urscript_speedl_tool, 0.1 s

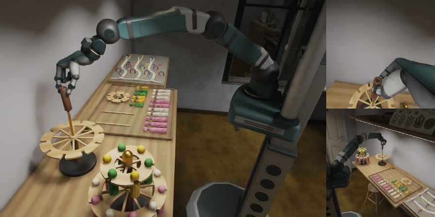R -302 329 635, -13 86 -49, -94 5 34, 9, tips 17 30 124, 15 63 126, 7 45 63. Base. Camera 658, 3 51 86, 100 -6 0

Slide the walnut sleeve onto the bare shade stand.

speedl(in_tool([-0.013, 0.002, 0.015, 0.00, 0.00, 0.00]), a=5)
rq_move(255)
set_thumb([0.000, 0.000, 0.000])
set_index([0.000, 0.000, 0.000])
set_middle([0.000, 0.000, 0.000])
set_base([0.000, 0.000, 0.00])
